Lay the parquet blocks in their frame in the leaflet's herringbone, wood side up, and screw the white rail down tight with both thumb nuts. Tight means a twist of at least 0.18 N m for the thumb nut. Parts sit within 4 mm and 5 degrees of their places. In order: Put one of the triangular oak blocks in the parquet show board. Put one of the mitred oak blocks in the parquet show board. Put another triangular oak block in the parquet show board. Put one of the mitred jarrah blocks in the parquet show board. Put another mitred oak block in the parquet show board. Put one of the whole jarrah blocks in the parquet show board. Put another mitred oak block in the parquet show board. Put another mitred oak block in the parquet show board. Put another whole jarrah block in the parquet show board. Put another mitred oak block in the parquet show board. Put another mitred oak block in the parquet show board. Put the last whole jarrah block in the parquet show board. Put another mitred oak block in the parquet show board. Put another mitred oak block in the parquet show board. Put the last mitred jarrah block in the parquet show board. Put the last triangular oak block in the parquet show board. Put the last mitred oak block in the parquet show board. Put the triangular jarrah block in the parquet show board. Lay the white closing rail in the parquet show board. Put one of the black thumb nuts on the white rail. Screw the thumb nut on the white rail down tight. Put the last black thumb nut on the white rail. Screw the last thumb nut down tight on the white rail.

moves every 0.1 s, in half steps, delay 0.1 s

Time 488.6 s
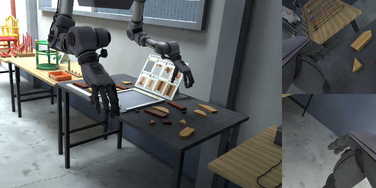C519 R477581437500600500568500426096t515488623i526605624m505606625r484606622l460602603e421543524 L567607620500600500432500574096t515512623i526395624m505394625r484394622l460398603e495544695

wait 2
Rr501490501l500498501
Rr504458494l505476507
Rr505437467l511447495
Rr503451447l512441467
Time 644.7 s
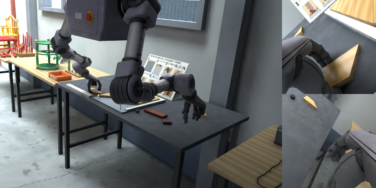C519 R568624530500600500574500568056t515511624i524582625m505582625r489540566l473538559e494571456 L427656714506600504419507442051t515486624i523420626m505420626r489460566l473462559e388564634

Lt500496500i500505500m500505500
Lt501494499i500502499m500503499
Lt501487498i500505499m500505498r500500497l500500498
Lt501480497i499508499m500508498
L500496500t501482497m500509498r500500497l500500497
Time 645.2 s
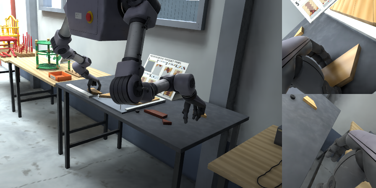C519 R568624530500600500574500568056t515511624i524582625m505582625r489540566l473538559e494571456 L426656714506600504419507442045t515483624i523423625m505423625r489460564l473462558e388564634

L500488500t501481497i499510499m500510498r500500497
L500474502m500511497l500500498
L500456502r500500497l500500498
L497450494500494502500
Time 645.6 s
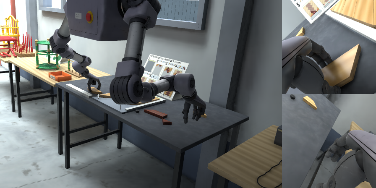C519 R568624530500600500574500568056t515511624i524582625m505582625r489540566l473538559e494571456 L427652714506600504419507442044t514483624i523424625m505423625r489460560l473462555e383561633

L496462472500480502500t502481496r500499497l500499498
L498476454500468500500
L501482445500464498500
L503482445500462498500r500499499l500499498
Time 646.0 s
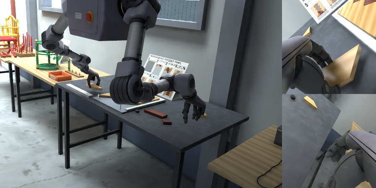C519 R568624530500600500574500568056t515511624i524582625m505582625r489540566l473538559e494571456 L426644707504600504429506430044t514483624i523424626m505423625r488459557l473461553e372558625

L501484443500460498500
L501488443502460498500
L499492450502462500500
L500496456502466500500
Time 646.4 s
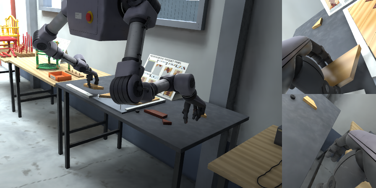C519 R568624530500600500574500568056t515511624i524582625m505582625r489540566l473538559e494571456 L426641695503600506452507413044t514483624i523424626m505423625r488458557l472460551e367558614

L498498472500478500500
L498500488
L498500500500498500500
hold
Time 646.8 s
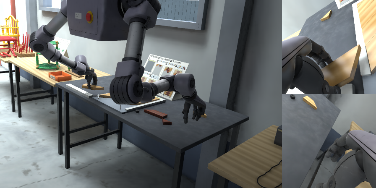C519 R568624530500600500574500568056t515511624i524582625m505582625r489540566l473538559e494571456 L426641691502600506464507407044t514483624i523424626m505423625r488458556l472460551e366559610

hold
hold
L500498500
B501499498
B502490490
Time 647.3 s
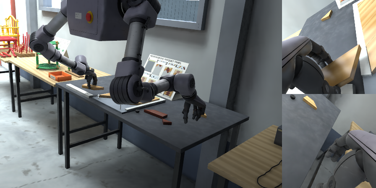C519 R568624530500600500574500568056t515511624i524582625m505582625r489540566l473538559e494571456 L426641691502600506464507407044t514483624i523424626m505423625r488458556l472460551e367559610

L502500500 B503475476
B504460463
B504448453
B504443448
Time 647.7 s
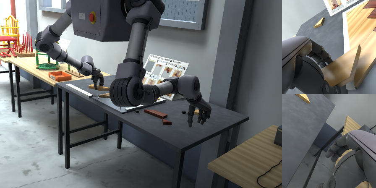C519 R576624513500600500579500561056t515511624i524582625m505582625r489540566l473538559e496571442 L447641685503600506457507410044t514483624i523424626m505423625r488458556l472460551e385559608

B505443446
B505448450
B504458460
B502472473
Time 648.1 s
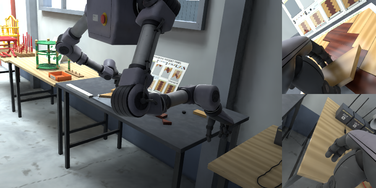C519 R588624479500600500587500549056t515511624i524582625m505582625r489540566l473538559e498571422 L486641668504600506444507418044t514483624i523424626m505423625r488458556l472460551e412559603

B501487488
hold
hold
hold
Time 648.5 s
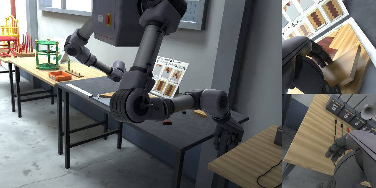C519 R589624471500600500589500546056t515511624i524582625m505582625r489540566l473538559e497571419 L494641664504600506441507420044t514483624i523424626m505423625r488458556l472460551e415559602

hold
hold
Lt503481496m500509498r500499499l500499500
hold
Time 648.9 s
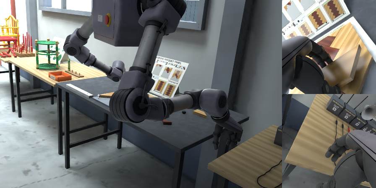C519 R589624471500600500589500546056t515511624i524582625m505582625r489540566l473538559e497571420 L494641664504600506441507420044t515483624i523424626m505423625r488458556l472460551e415559602

hold
L490496469500476500500
L478494436500452500500
L468500413500436500500
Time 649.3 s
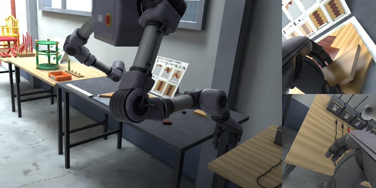C519 R589624472500600500589500546056t515511624i524582625m505582625r489540566l473538559e497572420 L492640660503600506451507413044t516483624i523423626m505423625r488457556l472460551e413561595

L468506413500432500500
L479508432500446500500
L486508453500464500500
L493504479500482500500
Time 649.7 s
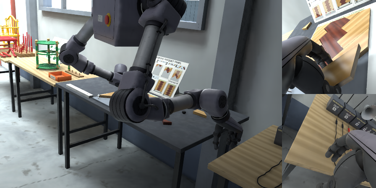C519 R589624471500600500589500546056t515511624i524582625m505582625r489540566l473538559e497572420 L487641644501600507491507401044t516483624i523423626m505423625r488457556l472460551e416570576

L497502494t500481496
hold
L500500500500500502500
hold
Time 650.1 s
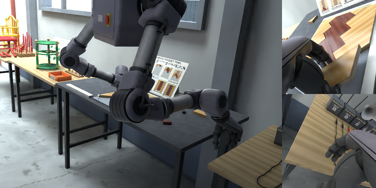C519 R589624471500600500589500546056t515511624i524582625m505582625r489540566l473538559e497571419 L486642642501600507496507400044t514482624i523423626m505423625r488457556l472460551e417571574

hold
L500524500
L500546502498498498500
L502546500
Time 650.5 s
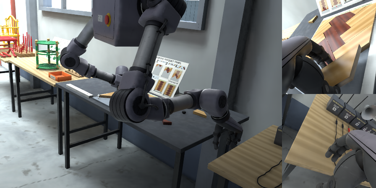C519 R589625471500600500589500546056t515511624i524582625m505582625r489540566l473538559e497572420 L486645642500600507496507400044t514482624i523423626m505423625r488457556l472460551e419573573

L500536500t502486498i500507499m500507499
L500526498t501495500i500502500m500503500
L502518498t500501500i500499500m500500499
Lm500499500
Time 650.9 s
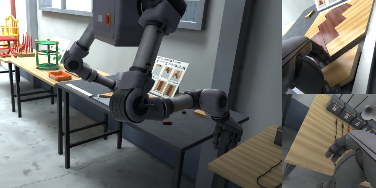C519 R589624471500600500589500546056t515511624i524582625m505582625r489540566l473538559e497571420 L486653642501600506497506400046t514484625i523423626m505423626r488457556l472460551e422575571

L500502500502500500500i500499500
L498500500504500501500t500500499i500499500m500499500
L500494498508500501500t500502500i500497500m500497500
L499472494516500500500t500505500i500496500m500496500r500501503l500501502
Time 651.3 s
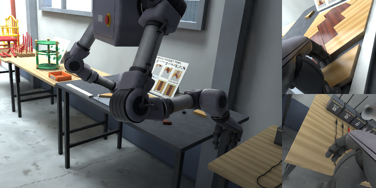C519 R589624471500600500589500546056t515511624i524582625m505582625r489540566l473538559e497571419 L486653642500600509497509400049t514485624i523421626m505421626r488457556l472460551e423575570

L491454495522500499500r500502506l500501504
L460464515526500499500t501502500i500499500m500499500r500503507l500501504
L426486538528500498500r500502506l500501504
L408498554518502500500r500501504l500501504
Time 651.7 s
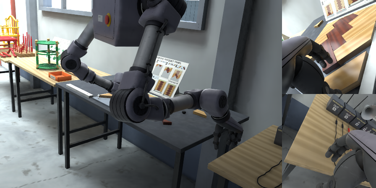C519 R589624471500600500589500546056t515511624i524582625m505582625r489540566l473538559e497571419 L481646644501597525497525403056t515489624i524418626m505418626r489460562l473461555e415569571

L410506554508502499500l500501503
L450520535l500501502
L493532511r500500501
L519526504
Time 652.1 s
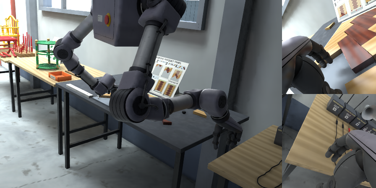C519 R589625472500600500589500546056t515511624i524582625m505582625r489540566l473538559e497571419 L466649653502595531496531405056t515489624i524418626m505418626r489460565l473462559e410564579

L519510510
L518502518
L522500517
L526500517
